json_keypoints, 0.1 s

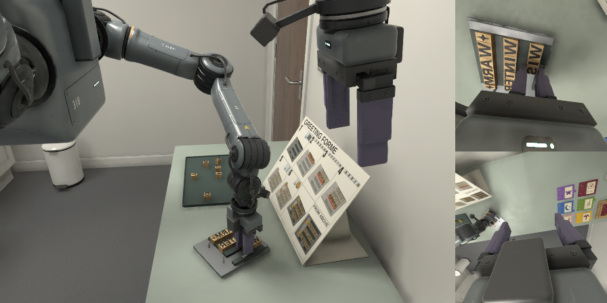R 512 -358 532, 15 -1 -99, -1 -100 1, 94. L 421 7 36, 0 0 -100, 54 -84 0, 21. Base. Camera 348 -714 697, 4 89 -45, 100 -6 -2
{"right": {"points": [494.4, -356.6, 651.1, 512.5, -301.0, 531.7, 511.5, -415.0, 533.0]}, "left": {"points": [420.5, 6.3, 155.9, 432.1, -10.6, 35.8, 409.9, 24.0, 35.9]}, "base": [0.0, 0.0, 0.000]}

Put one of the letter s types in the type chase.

{"right": {"points": [494.5, -356.5, 651.3, 512.6, -301.1, 532.0, 511.5, -415.0, 533.3]}, "left": {"points": [420.5, 6.1, 155.9, 436.1, -16.9, 35.8, 405.9, 30.3, 35.9]}, "base": [0.0, -0.1, 0.000]}
